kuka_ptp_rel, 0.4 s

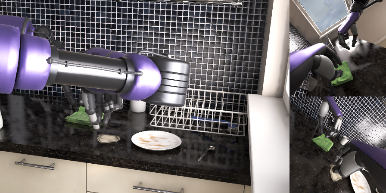R joints 82 9 -97 105 -147 63 -109, 651 213 66, 13 11 -98, 76 63 17, 23, tips 26 57 218, 41 106 219, 11 106 219, -17 70 115, -37 68 104. L joints 67 80 -77 110 -67 41 147, 652 441 100, 2 -22 -97, -64 75 -18, 22, tips 26 -58 218, 42 -106 220, 11 -106 219, -17 -70 115, -37 -68 104. Torso joints 507. Camera -12 -1170 614, 52 81 -27, 85 -53 4

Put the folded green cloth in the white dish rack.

R: PTP_REL {A1 -0.07, A2 0.01, A3 -0.04, A4 0.00, A5 -0.10, A6 -0.03, A7 0.03}
L: PTP_REL {A1 6.49, A2 -1.30, A3 -6.05, A4 -0.07, A5 -1.22, A6 0.59, A7 1.12}
L: GRIP(22.6)
SET_torso({t1 0.9})
